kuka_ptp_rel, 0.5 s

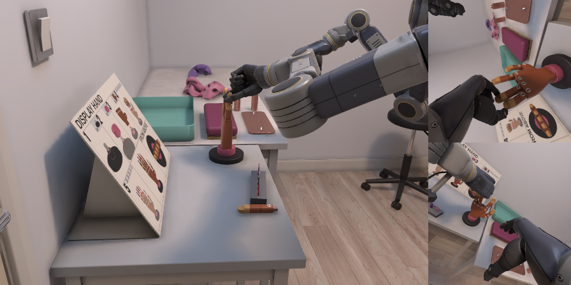R joints 91 30 -60 127 53 -89 -13, 401 -302 220, 19 5 -98, 95 25 20, 96, tips 15 -12 123, 21 106 124, 4 106 125, -13 107 122, -28 104 102. L joints -1 62 -85 83 -4 -67 7, 576 -110 203, 81 35 -47, -40 92 -1, 12, tips 15 -27 124, 16 -65 125, 6 -43 74, -10 -40 66, -22 -39 60. Torso joints 598. Base. Camera 273 883 494, 30 -87 -38, -94 -33 0

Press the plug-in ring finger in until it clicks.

R: PTP_REL {A1 0.20, A2 -0.15, A3 -0.03, A4 0.17, A5 0.02, A6 -0.08, A7 -0.11}
L: PTP_REL {A1 -0.72, A2 2.15, A3 2.13, A4 0.44, A5 2.64, A6 -1.21, A7 -2.25}
L: GRIP(2.5)
L: SET_thumb({thumb_x -1.3, thumb_y -1.4, thumb_z 0.0})
L: SET_index({index_x -0.9, index_y 0.1, index_z 0.2})
